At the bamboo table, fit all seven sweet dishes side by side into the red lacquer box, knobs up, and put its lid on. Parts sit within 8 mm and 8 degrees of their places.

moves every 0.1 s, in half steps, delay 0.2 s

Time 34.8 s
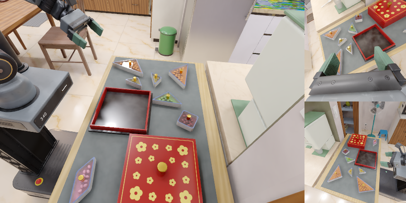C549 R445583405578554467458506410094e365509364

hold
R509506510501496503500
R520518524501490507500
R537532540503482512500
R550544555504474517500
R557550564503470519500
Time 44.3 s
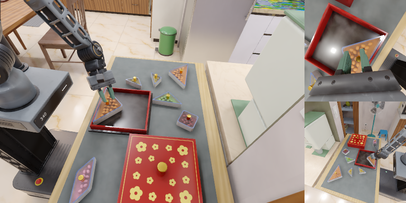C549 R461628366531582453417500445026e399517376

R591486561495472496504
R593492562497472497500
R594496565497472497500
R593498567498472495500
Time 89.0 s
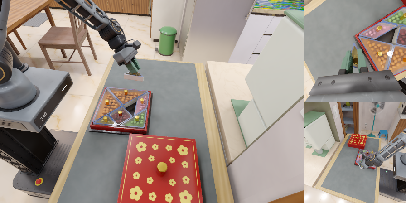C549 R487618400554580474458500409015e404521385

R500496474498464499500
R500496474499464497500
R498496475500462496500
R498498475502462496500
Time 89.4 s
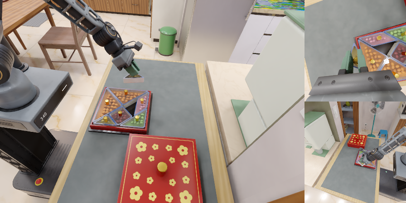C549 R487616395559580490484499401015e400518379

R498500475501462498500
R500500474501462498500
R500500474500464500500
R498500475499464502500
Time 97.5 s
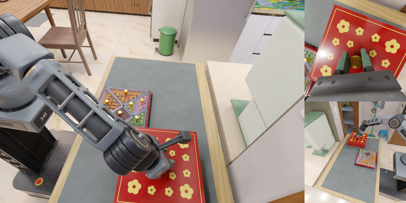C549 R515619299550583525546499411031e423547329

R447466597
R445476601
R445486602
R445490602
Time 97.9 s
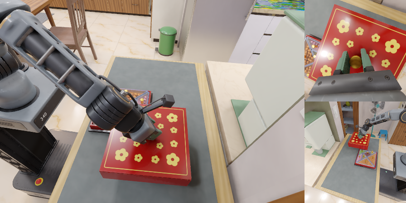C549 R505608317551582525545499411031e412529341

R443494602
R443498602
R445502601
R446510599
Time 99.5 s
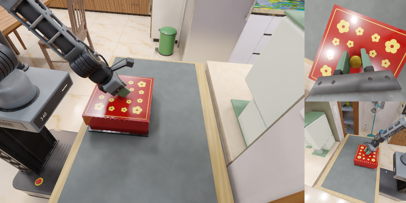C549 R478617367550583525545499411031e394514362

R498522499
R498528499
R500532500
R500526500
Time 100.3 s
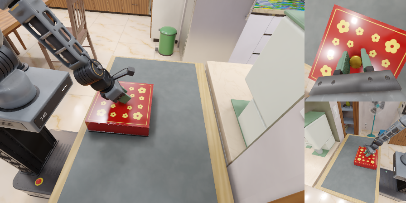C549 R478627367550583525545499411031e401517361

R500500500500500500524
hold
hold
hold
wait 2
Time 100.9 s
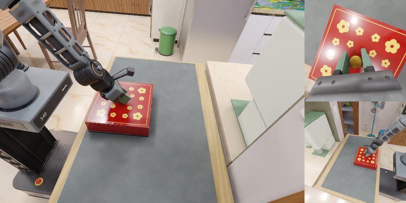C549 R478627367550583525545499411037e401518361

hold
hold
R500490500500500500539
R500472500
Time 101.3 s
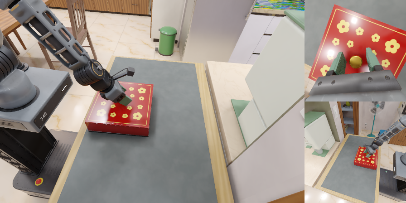C549 R478627367550583525545499411055e401518361

R493446497
R480424491
R466414483
R452416475
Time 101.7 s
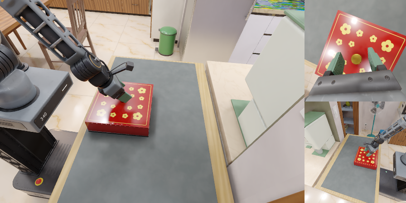C549 R477621367551583525545499411064e396515362

R449430476
R459450480
R475472487
R489490495
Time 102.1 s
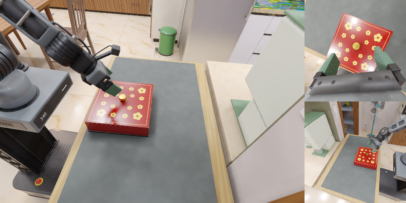C549 R467602362551582525545499411094e377510364

hold
hold
hold
hold
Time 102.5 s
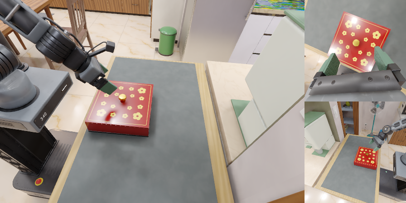C549 R465599361551583525545499411094e372509365

hold
hold
hold
hold
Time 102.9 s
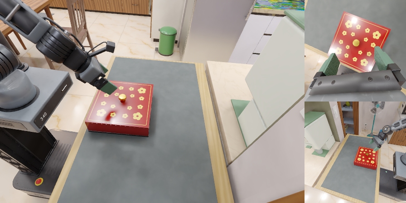C549 R465599361551583525545499411094e372509365

hold
hold
hold
hold
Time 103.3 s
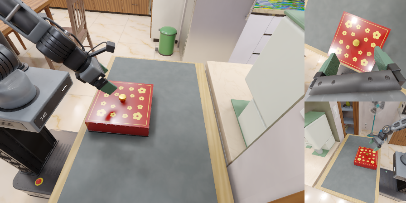C549 R465599361551583525545499411094e372509365

done
